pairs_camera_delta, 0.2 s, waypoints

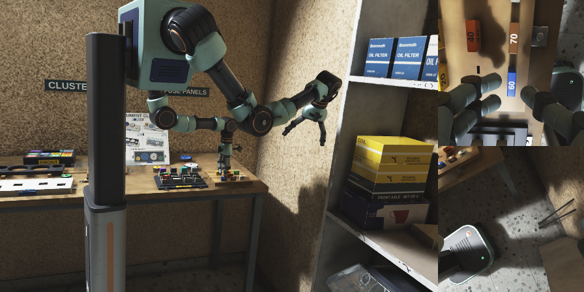R 329 -36 1266, -19 76 62, 97 22 2, 126, tips 0 -75 146, 12 74 147, -12 74 147. L 25 127 1575, -7 97 24, 31 25 -92, 18, tips 0 18 145, 12 -17 147, -12 -17 146. Base. Camera 561, 7 -97 -24

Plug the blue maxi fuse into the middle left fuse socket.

R: position x=+0 y=+0 z=+0 | L: position x=-2 y=+14 z=+3 grip=-1 thumb thumb_x=+0 thumb_y=+0 thumb_z=+0 index index_x=+0 index_y=+0 index_z=+0 middle middle_x=+0 middle_y=+0 middle_z=+0
